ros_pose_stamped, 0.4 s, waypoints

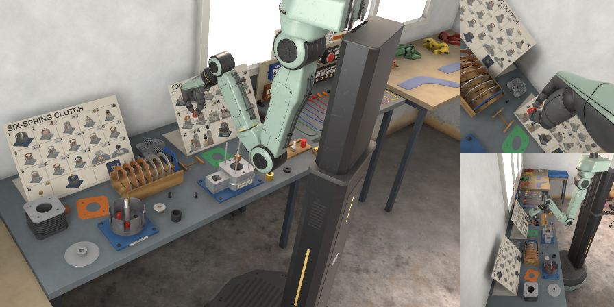R 478 -66 270, -3 -15 -99, 100 -8 -1, 0, tips 20 43 148, 21 70 150, 8 54 76, -13 51 68. Base. Camera -424 1201 1178, 41 -71 -58, -84 -54 8
pose: {position: {x: 0.4778, y: -0.0663, z: 0.2695}, orientation: {x: 0.732, y: 0.677, z: -0.060, w: 0.047}}
gripper: {position: 0.0003}
thumb: {thumb_x: 0.0201, thumb_y: 0.0427, thumb_z: 0.1482}
index: {index_x: 0.0213, index_y: 0.0705, index_z: 0.1503}
middle: {middle_x: 0.0080, middle_y: 0.0537, middle_z: 0.0755}
ring: {ring_x: -0.0135, ring_y: 0.0514, ring_z: 0.0676}
base: {forward: 0.0000, left: 0.0000, turn_left: 0.000}

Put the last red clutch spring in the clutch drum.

pose: {position: {x: 0.4620, y: 0.0797, z: 0.2298}, orientation: {x: 0.783, y: 0.619, z: -0.044, w: 0.040}}
gripper: {position: 0.0005}
thumb: {thumb_x: 0.0218, thumb_y: 0.0521, thumb_z: 0.1454}
index: {index_x: 0.0224, index_y: 0.0617, index_z: 0.1471}
middle: {middle_x: 0.0080, middle_y: 0.0536, middle_z: 0.0757}
ring: {ring_x: -0.0134, ring_y: 0.0510, ring_z: 0.0678}
base: {forward: 0.0001, left: 0.0000, turn_left: 0.000}
